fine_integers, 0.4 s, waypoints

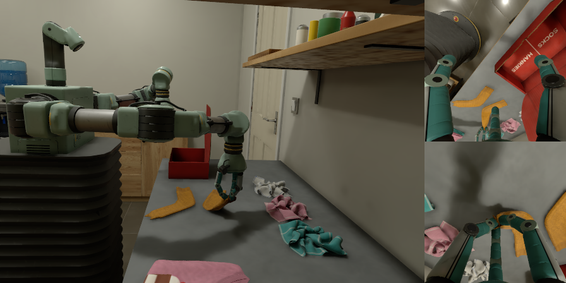R 623 -149 78, 0 0 -100, -55 83 0, 5, tips 0 -2 147, 12 8 146, -11 8 147. L 361 283 221, 0 0 -100, 35 94 0, 142, tips 0 82 147, 71 -41 147, -71 -41 147. Base. Camera 474 -1041 443, 9 98 -20, 100 -8 4
62330,-14899,7839,-9098,30050,-22,451,0,-200,14663,1237,807,14567,-1135,819,14663,36107,28252,22120,5535,30911,-8,14210,0,8199,14658,7108,-4103,14654,-7109,-4103,14653,0,0,0

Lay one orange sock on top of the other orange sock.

58147,-7395,22578,-14857,27742,12,2046,0,2044,13098,-1395,-801,12681,1602,-982,12499,36110,28238,22114,5538,30918,-3,14210,0,8202,14656,7110,-4105,14653,-7110,-4104,14652,-4,-2,-1
